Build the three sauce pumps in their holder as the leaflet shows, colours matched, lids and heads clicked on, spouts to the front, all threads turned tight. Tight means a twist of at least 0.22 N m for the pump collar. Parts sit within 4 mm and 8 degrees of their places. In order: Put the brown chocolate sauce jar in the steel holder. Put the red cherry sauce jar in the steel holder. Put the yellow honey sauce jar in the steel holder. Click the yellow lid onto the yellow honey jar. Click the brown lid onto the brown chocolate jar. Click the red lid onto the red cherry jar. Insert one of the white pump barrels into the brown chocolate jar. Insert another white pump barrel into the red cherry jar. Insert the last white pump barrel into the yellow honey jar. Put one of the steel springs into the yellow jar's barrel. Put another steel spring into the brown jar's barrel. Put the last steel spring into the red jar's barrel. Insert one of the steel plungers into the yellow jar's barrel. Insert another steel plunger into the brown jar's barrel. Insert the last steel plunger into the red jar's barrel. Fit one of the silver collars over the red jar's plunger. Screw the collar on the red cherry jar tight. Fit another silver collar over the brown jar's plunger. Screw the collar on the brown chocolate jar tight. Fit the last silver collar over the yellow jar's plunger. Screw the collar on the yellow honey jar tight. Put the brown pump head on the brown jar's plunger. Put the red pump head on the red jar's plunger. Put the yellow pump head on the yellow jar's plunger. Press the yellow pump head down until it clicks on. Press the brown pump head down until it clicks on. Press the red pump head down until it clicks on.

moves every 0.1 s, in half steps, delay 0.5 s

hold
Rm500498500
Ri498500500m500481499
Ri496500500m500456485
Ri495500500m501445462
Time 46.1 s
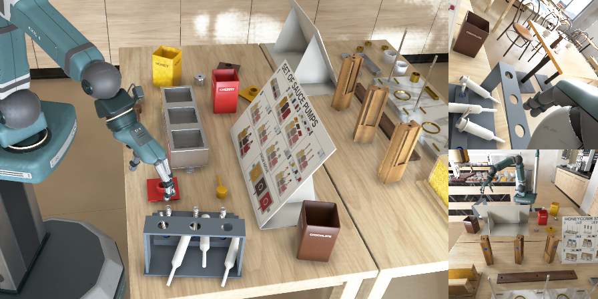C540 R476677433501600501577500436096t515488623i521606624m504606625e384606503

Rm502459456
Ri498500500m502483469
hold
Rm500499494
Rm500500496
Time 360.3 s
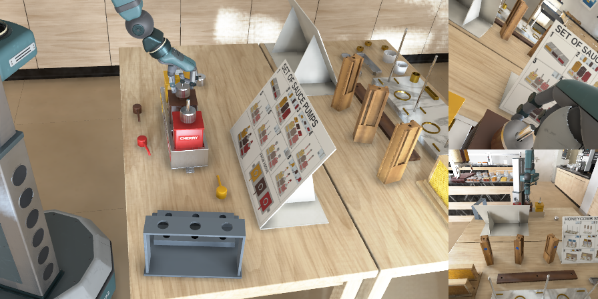C540 R485689546501600508600500493021t503522625i526571626m506545570e412560538

Rt498497500i502504500
Rt490499500i509501500
Rt483504500i516496500
Rt481508499i518492500
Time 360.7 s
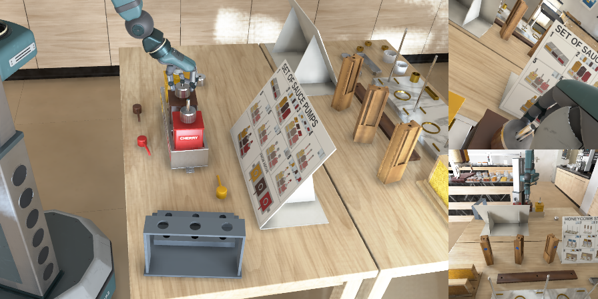C540 R485689546501600508600500493025t514519625i515573625m506545570e412561538

Rt488509499i512491500
Rt497510499i503491499
Rt505511500i496490498
R500502500t508511500i494490498
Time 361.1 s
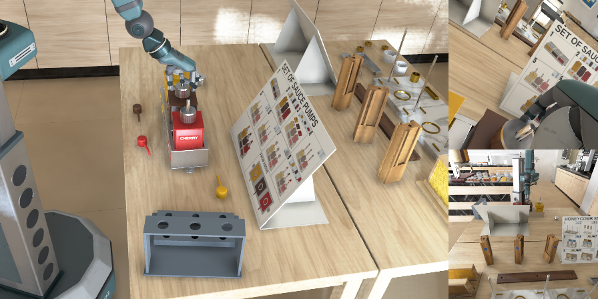C540 R485689546501600508600500493031t508515625i521577625m506545570e412560538

Rt508506501i495492499
Rt508504501i494493499
R500500500t510503500i493494498
Rt511503500i491494498
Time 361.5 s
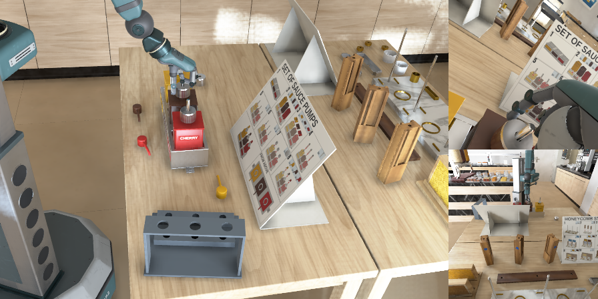C540 R485689546501600508600500493017t493524624i535568625m506545570e412560538

Rt513504499i491495498
Rt513505499i491494498
Rt513507498i491494498
Rt512508498i492493498
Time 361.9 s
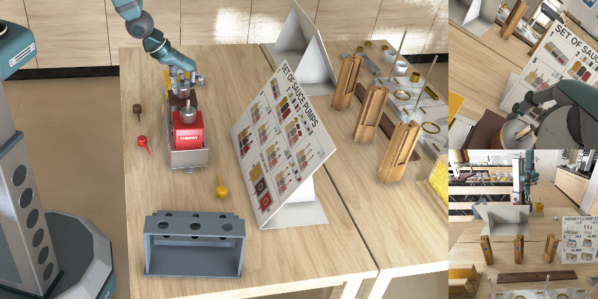C540 R485689546501600508600500493013t496528625i533567625m506545570e412561538

Rt510509498
Rt505498500i497502500
Rt502496500i499505500
Rt500496500i500506500
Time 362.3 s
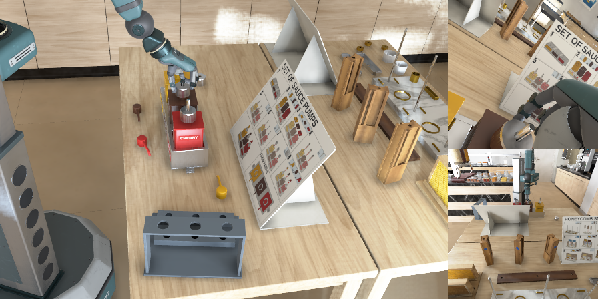C540 R486689546501600508600500493021t504522625i524571625m506545570e412561538

R500500500t494498500i506503500
Rt486502500i514498500
Rt481507500i518493500
Rt484509499i515492500
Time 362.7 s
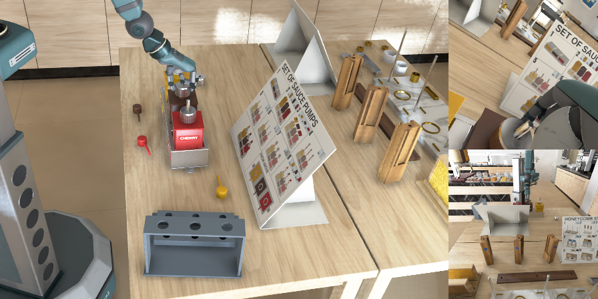C540 R485689546501600508600500493025t514519624i515573625m506545570e412561538

Rt493509500i506492500
Rt502510500i498491499
Rt507511500i494489498
Rt509507501i495491499
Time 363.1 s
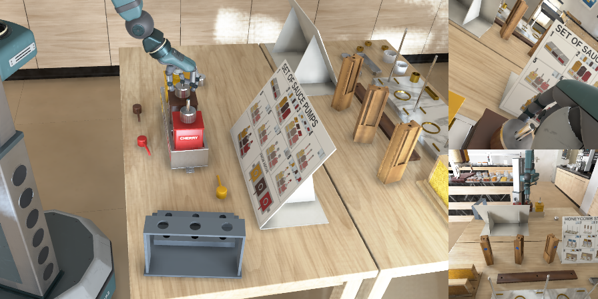C540 R485689546501600508600500493030t508516625i522577625m506545570e412561538

Ri494492499
Rt509504500i494494498
Rt510504500i492494498
Rt512504499i491495498
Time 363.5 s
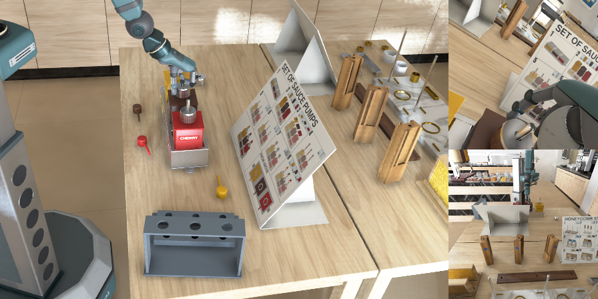C540 R485689546501600508600500493015t494526624i535568625m506545570e412561538

Rt513504499i490495498
Rt514506499i491494498
Rt513508498i492493498
Rt511509498i494492498
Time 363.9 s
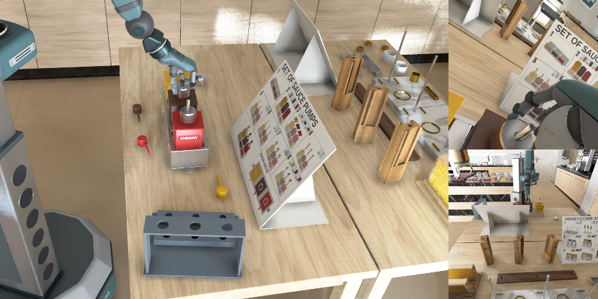C540 R486689546501600508600500493015t497527625i532568626m506545570e412561538

Rt505500499i495501500
Rt503498500i498504501
Rt501496500i499506500
Rt497497500i504504500
